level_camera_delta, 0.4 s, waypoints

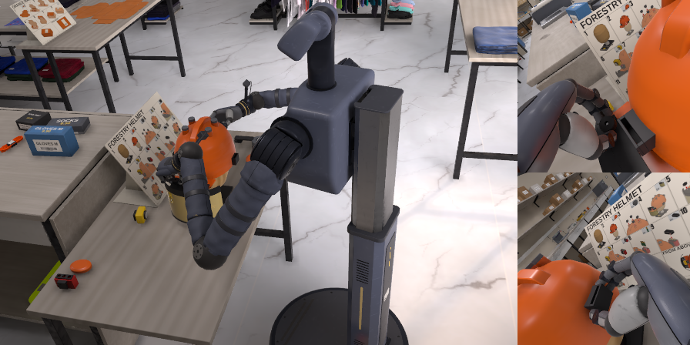R -244 939 1622, -26 18 -95, -96 -1 26, 29, tips 14 24 124, 23 68 125, 5 68 125, -10 43 56, -22 42 51. L -366 966 1347, -2 97 26, 89 14 -44, 18, tips 16 -31 123, 24 -65 125, 6 -64 124, -9 -40 59, -21 -39 54. Base. Camera 1163, -5 58 81, 100 9 0

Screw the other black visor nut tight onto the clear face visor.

R499501500500500500486t505543480i497474490m500478490r500500500l500500500 L498500499500594500486t501483494i498510497m500505498r499498497l500499499 B500500501
